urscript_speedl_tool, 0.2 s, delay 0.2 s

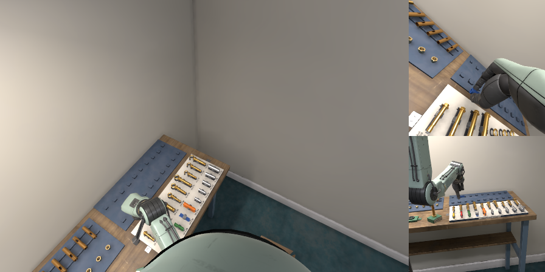R -284 860 294, 0 99 11, -88 -5 48, 1, tips 19 42 148, 22 69 150, 8 54 76, -14 52 67. Base. Camera 951, 0 76 65, 100 0 0

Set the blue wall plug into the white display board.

speedl(in_tool([-0.061, -0.050, -0.007, 0.10, -0.07, 1.07]), a=5)
rq_move(255)
set_thumb([0.000, 0.000, 0.000])
set_index([0.000, 0.000, 0.000])
set_middle([0.000, 0.000, 0.000])
set_ring([0.000, 0.000, 0.000])
set_base([0.000, 0.000, 0.00])
